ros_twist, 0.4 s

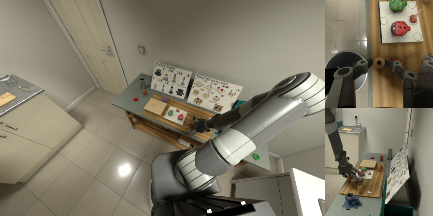R 390 -166 69, 35 38 -86, 75 -66 2, 33, tips 0 -29 176, 30 121 161, 0 27 178, -30 122 159. Base. Camera 13 144 907, 60 -10 -80, -17 -99 0

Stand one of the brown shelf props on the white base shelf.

twist: {linear: {x: 0.000, y: 0.000, z: 0.000}, angular: {x: 0.00, y: 0.00, z: 0.00}}
gripper: {position: 0.011}
thumb: {thumb_x: 0.000, thumb_y: 0.014, thumb_z: 0.000}
index: {index_x: 0.000, index_y: 0.000, index_z: 0.000}
middle: {middle_x: 0.000, middle_y: -0.001, middle_z: 0.003}
ring: {ring_x: 0.000, ring_y: 0.000, ring_z: 0.000}
cmd_vel: {linear: {x: 0.000, y: 0.000}, angular: {z: 0.000}}
